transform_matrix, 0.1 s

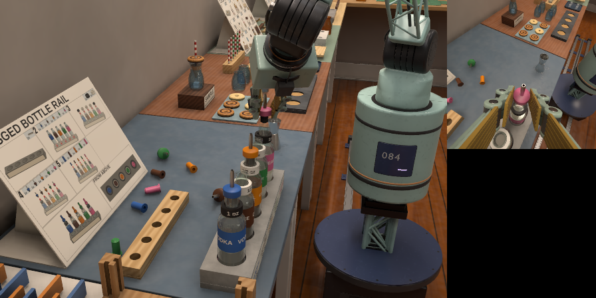R 631 -361 236, -61 -25 -75, -38 93 -1, 32. Base. Camera 1703 -175 665, -87 -23 -44, -26 97 0
matrix: -0.698 -0.378 -0.608 0.631 -0.280 0.926 -0.254 -0.361 0.659 -0.007 -0.752 0.236; gripper: 0.032
base: 0.000 0.000 0.000

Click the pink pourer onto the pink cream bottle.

matrix: -0.693 -0.378 -0.614 0.631 -0.279 0.926 -0.256 -0.360 0.665 -0.006 -0.747 0.230; gripper: 0.021
